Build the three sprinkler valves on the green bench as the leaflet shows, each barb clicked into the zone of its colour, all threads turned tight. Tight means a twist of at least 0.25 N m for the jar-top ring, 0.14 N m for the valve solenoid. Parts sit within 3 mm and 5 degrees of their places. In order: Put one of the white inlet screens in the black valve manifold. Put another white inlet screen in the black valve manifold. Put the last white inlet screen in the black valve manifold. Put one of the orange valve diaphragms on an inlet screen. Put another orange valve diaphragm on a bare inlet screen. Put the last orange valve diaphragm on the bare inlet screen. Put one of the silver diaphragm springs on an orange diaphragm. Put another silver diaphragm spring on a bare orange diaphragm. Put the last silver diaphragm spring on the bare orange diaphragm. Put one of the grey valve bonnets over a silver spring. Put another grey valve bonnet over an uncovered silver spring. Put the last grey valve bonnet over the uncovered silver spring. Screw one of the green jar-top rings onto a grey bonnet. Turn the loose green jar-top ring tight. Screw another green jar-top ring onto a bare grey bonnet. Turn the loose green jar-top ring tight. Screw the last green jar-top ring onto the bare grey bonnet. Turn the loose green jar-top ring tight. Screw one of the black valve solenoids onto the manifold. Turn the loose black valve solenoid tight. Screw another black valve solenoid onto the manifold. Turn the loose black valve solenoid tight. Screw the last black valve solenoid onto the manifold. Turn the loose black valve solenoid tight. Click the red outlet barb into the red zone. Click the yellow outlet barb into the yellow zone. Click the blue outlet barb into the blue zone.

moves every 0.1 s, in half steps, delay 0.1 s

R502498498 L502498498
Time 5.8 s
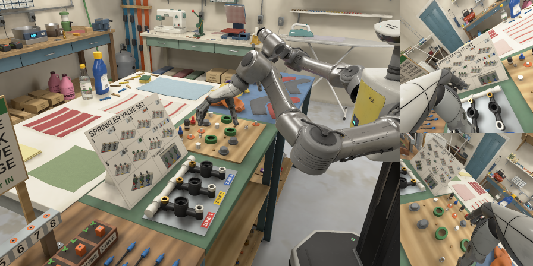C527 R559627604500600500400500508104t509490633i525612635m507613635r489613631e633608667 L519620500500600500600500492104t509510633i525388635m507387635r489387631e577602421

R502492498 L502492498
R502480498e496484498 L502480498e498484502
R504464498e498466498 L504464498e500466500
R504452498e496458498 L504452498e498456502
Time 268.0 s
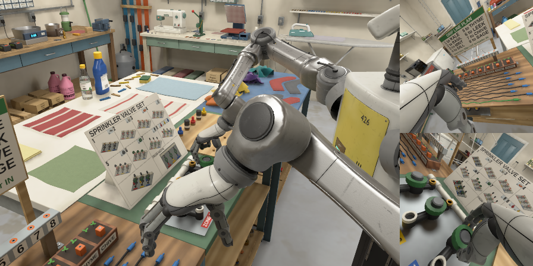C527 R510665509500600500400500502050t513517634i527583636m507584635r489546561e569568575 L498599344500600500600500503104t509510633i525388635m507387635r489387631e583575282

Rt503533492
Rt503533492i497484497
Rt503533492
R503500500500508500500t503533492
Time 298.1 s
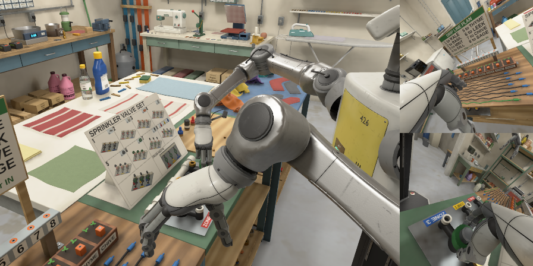C527 R510669509501600500495500400049t513518634i526583635m507583636r489546560e572585578 L498599344500600500600500503104t509510633i525388635m507387635r489387631e583575282

R506496500501524501500t502532492
R506496500501530501500t502532492
R506496500499528501500t502532492
R506496500499518501500t502532492
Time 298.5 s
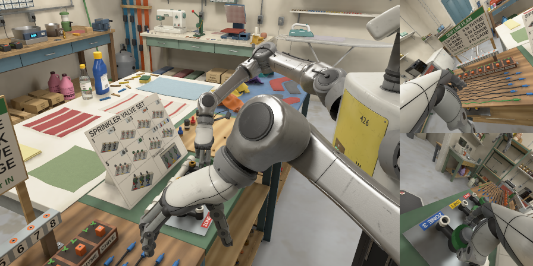C527 R510669509500600500479500402049t513518634i527583635m507583636r489546560e575583579 L498599344500600500600500503104t509510633i525388635m507387635r489387631e583575282

Rt502532492
Rt502532492
Rt502532492
R506496500501504501500t502532492
R506496500501514501500t502532492
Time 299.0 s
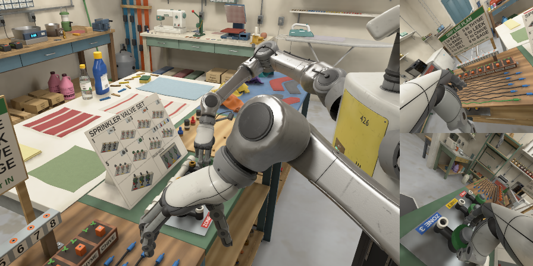C527 R510669509500600499472500404049t513518634i527583635m507584636r489546560e576582579 L498599344500600500600500503104t509510633i525388635m507387635r489387631e583575282

R506496500501526501500t502532492
R506496500501532501500t502532492
R506496500499530501500t502532492
R506496500499520501500t502532492
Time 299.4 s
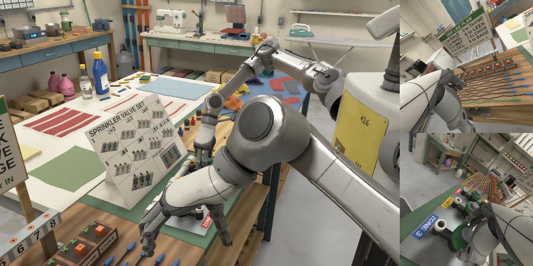C527 R510669509500600500457500409049t513518634i527583635m507584636r489546560e578580580 L498599344500600500600500503104t509510633i525388635m507387635r489387631e583575282

Rt502532492i496484497
Rt502532492
Rt502532492
Rt502532492
Rt502532492
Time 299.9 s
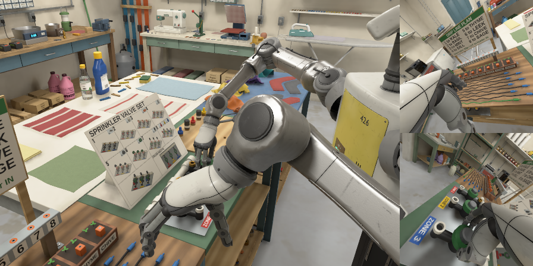C527 R510669509500600499451500413049t513518634i528583636m507584636r489546560e579579580 L498599344500600500600500503104t509510633i525388635m507387635r489387631e583575282

Rt501525495i497488498m499488497
Rt500508499i499496499m500496499
Rt500499500i500501500m500501500
hold
Rt500499500i500501500
Rm500500499
Rt500497500i500503500m500502500
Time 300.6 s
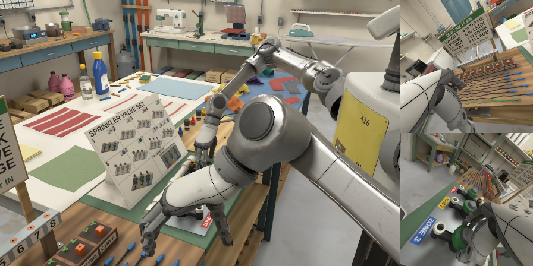C527 R510669509500600499450500413054t513516634i528585636m508586636r489546560e579578580 L498599344500600500600500503104t509510633i525388635m507387635r489387631e583575282

Rt499493500i499506500m500506500r500499503
Rt499494500i498507500m499506500r500498506
Rt500497500i498503500m499503500r500498508
R501498499500494500500m499499500r500498507
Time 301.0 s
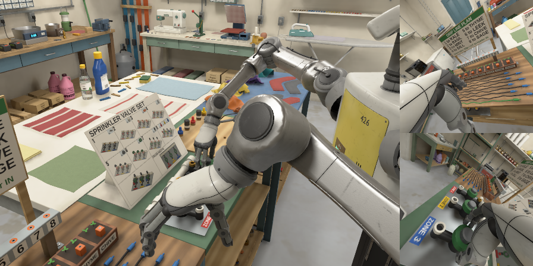C527 R510668509500600499450499414066t512510634i527591636m507592636r489545564e579578580 L498599344500600500600500503104t509510633i525388635m506387635r489387631e583575282

R503500500503462500500t500501500r500499505e479516492
R503500500501426501500
R499498499500410500500
R501498499499406499500r500500501
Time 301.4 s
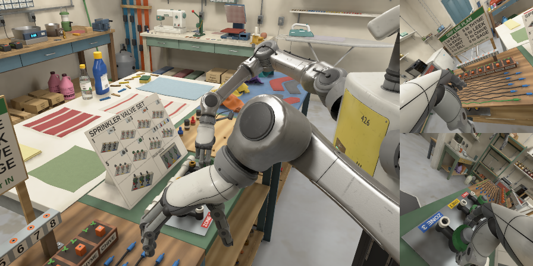C527 R510669509499600500485500401064t512511634i526591636m506591636r489543571e576581579 L498599344500600500600500503104t509510633i525388635m507387635r489387631e583575282

R501498499500404500500
R501498499501410499500
R501498499503444497500
hold
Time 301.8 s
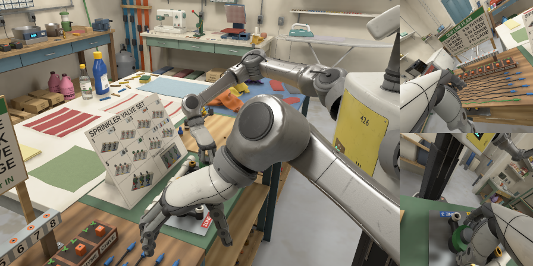C527 R510669509499600499550499413064t512511634i526591636m506591636r489543571e563589573 L498599344500600500600500503104t509510633i525388635m507387635r489387631e583575282

hold
R503496500500500500500t500501500i500499500m500498500
Rt501505500i500495500m500495500
Rm500495500
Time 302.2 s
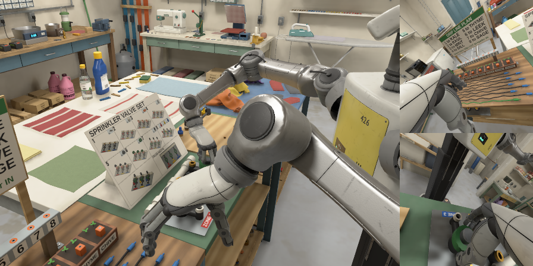C527 R510668509500600499552500415063t512511634i526591636m506590636r489543571e560589571 L498599344500600500600500503104t509510633i525388635m507387635r489387631e583575282

Ri500495500m500494500
Rt500499500i500495500m500494500
Rt500499500i500495500m500498500
Ri500494500m500500499
R501500501t500506500i499497500m500496499
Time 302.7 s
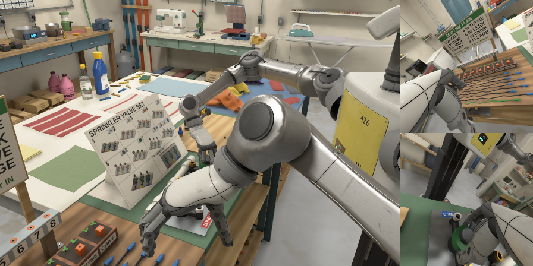C527 R510668509500600500552500415054t512513634i526584636m506584636r489543571e560589571 L498599344500600500600500503104t509510633i525388635m507387635r489387631e583575282

Rt501519497i499492498m500490497r500501497
Rt502530494i498486497m500484496r500500497
Rt502532493i498484497m500483495r500500497
Rt502532493i498482497m500481495r500500497
Rt502531493r500500497
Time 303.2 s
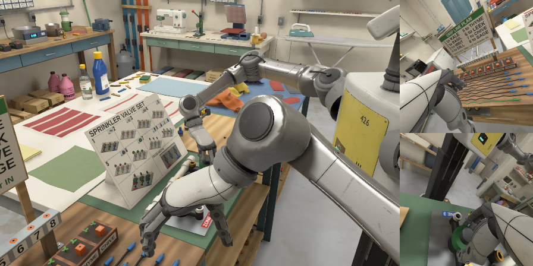C527 R510669509500600499552500415050t513516634i526583635m507583635r489543568e560589571 L498599344500600500600500503104t509510633i525388635m507387635r489387631e583575282

Rt502532493r500500497
Rt502532493r500500497
R501498501500502500500t502532493m499483495r500501497
R501498501500514500500t502532493r500501497
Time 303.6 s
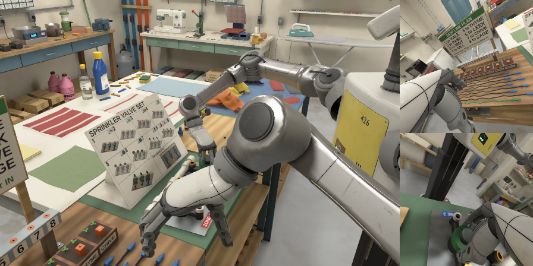C527 R510669509500600500552500415050t513516634i526582636m507582635r489544565e560589571 L498599344500600500600500503104t509510633i525388635m507387635r489387631e583575282

R503498503500528500500t502532493
R503498503500536500500t502533493r500501498
R501498501500536500500t502533492i498484496
R499498501500524503500t502533492m499482494r500501499
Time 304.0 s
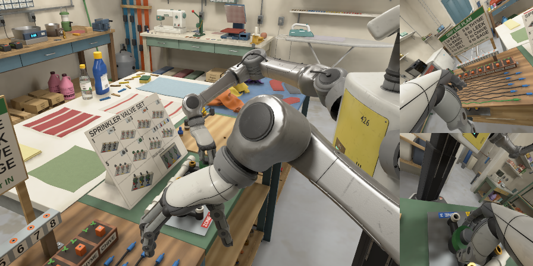C527 R511669509501600500538500408049t513516634i527580636m507583636r489545562e564588573 L498599344500600500600500503104t509510633i525388635m507387635r489387631e583575282

Rt502532492i497486497m499481494r500501499
R499498501500506500500t502532492
Rt502532492
R499498501500498500500t502532492
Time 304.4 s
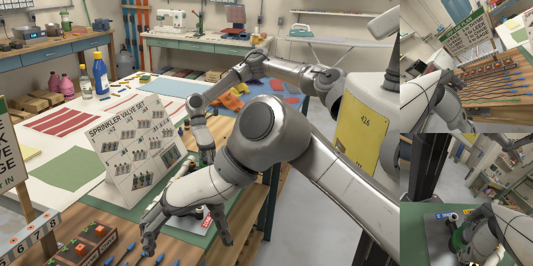C527 R510669509500600500530500405049t513516634i528580635m507583636r489546560e565588574 L498599344500600500600500503104t509510633i525388635m507387635r489387631e583575282

R500498500500466500500t503532492e465504481
R500498500500430500500t503532493
R499498499501412501500t503532493
R499498499501404501500t503532493
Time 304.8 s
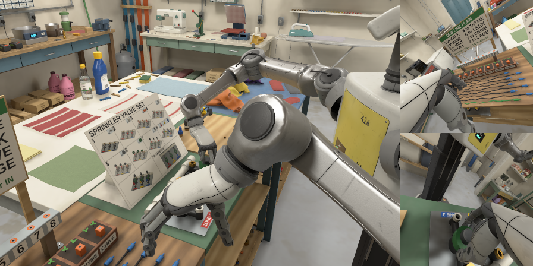C527 R511669509500600499555499417049t513517634i526581635m506583636r489546560e559589571 L498599344500600500600500503104t509510633i525388635m507387635r489387631e583575282

R499498499500404500500t503532493
R500498497501412499500t502524495i498488498m500486496
R499498496503444500500t500508499i499496499m500495499
Rt500499500i500501500m500501500
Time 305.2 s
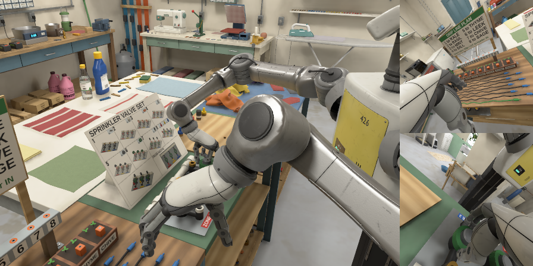C527 R510669509500600499596500471049t513516634i527581635m506583636r489546560e547590561 L498599344500600500600500503104t509510633i525388635m507387635r489387631e583575282

hold
Rt500499500i499500500
Ri499500500m500501500
Rt500498500i499502500m500503500
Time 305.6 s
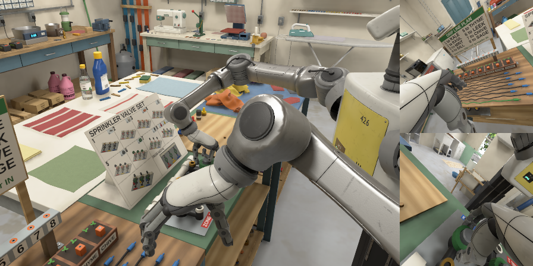C527 R510668509500600500598500480053t513514634i527583636m506585636r489546560e545590560 L498599344500600500600500503104t509510633i525388635m506387635r489387631e583575282

Rt499495500i499507500m500507500r500499503
Rt499495500i499509500r500498506
Rt500497500m500503500r500497507
R504498502t500500499i500502500m501500500r500498507
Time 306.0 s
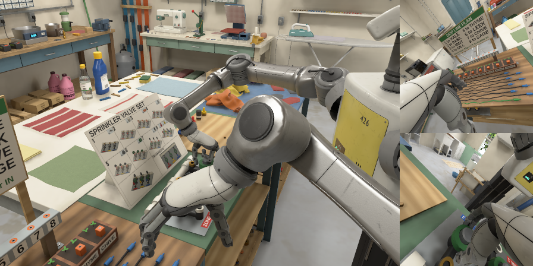C527 R510669509500600500598500480063t512510634i526589636m506591636r489545563e545590560 L498599344500600500600500503104t509510633i525388635m507387635r489387631e583575282

R504490502t500501500i500499500r500499505
R503480500
R501474499i500499500r500500502
R501476499
